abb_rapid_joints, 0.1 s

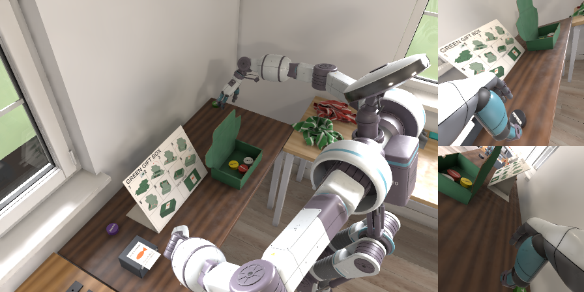R joints 91 38 -79 49 114 -62 -82, 900 -328 121, 17 -5 -98, 20 98 -1, 70, tips 21 13 153, 30 103 154, 6 103 154. L joints 32 97 -51 110 125 -23 -47, 472 514 77, -7 -11 -99, -84 54 0, 70, tips 21 -13 153, 29 -103 155, 6 -103 154. Torso joints 516. Base. Camera -73 1025 1361, 44 -57 -69, -79 -62 1
T_ROB_R: MoveAbsJ [90.7,38.3,-79.1,49.5,113.7,-62.1,-82.4], vmax, fine, tool0;
T_ROB_R: g_MoveTo 70.4;
T_ROB_R: Set_thumb [21.0,12.5,152.8];
T_ROB_R: Set_index [29.9,103.4,154.4];
T_ROB_R: Set_middle [5.8,103.3,154.3];
T_ROB_L: MoveAbsJ [31.6,97.3,-51.0,109.5,125.3,-23.4,-46.8], vmax, fine, tool0;
T_ROB_L: g_MoveTo 69.6;
T_ROB_L: Set_thumb [21.1,-12.9,153.4];
T_ROB_L: Set_index [29.3,-102.9,154.8];
T_ROB_L: Set_middle [5.5,-102.8,154.1];
Set_torso [516.3];
Set_base [0.0,0.0,0.0];

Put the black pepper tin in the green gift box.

T_ROB_R: g_MoveTo 70.9;
T_ROB_R: Set_thumb [21.1,12.8,153.0];
T_ROB_R: Set_index [29.8,104.1,154.6];
T_ROB_R: Set_middle [5.9,103.5,154.3];
T_ROB_L: MoveAbsJ [30.5,94.5,-51.8,107.8,123.5,-21.9,-47.4], vmax, fine, tool0;
T_ROB_L: g_MoveTo 69.8;
T_ROB_L: Set_thumb [21.2,-13.2,153.4];
T_ROB_L: Set_index [29.3,-102.3,154.8];
T_ROB_L: Set_middle [5.5,-102.4,154.1];
